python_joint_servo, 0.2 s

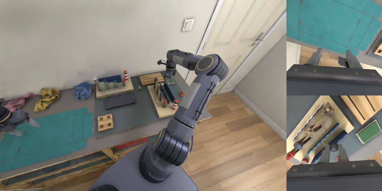R joints 62 37 37 71 -41 69 -52, 431 -574 147, 0 -1 -100, 51 -86 1, 23. L joints 18 36 21 75 -34 74 4, 544 299 217, 0 0 -100, -10 -99 0, 67. Torso joints 559. Base. Head -36 51. Camera 34 -46 747, 51 -37 -78, -59 -81 0
right.servo_j([1.089, 0.653, 0.646, 1.246, -0.721, 1.210, -0.909])
right.gripper.move(0.023)
left.servo_j([0.315, 0.621, 0.373, 1.313, -0.585, 1.292, 0.069])
left.gripper.move(0.067)
torso.move(0.559)
base.move(0.000, 0.000, 0.000)
head.move(-0.630, 0.891)

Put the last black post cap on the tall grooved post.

right.servo_j([1.012, 0.580, 0.636, 1.332, -0.690, 1.226, -0.735])
right.gripper.move(0.018)
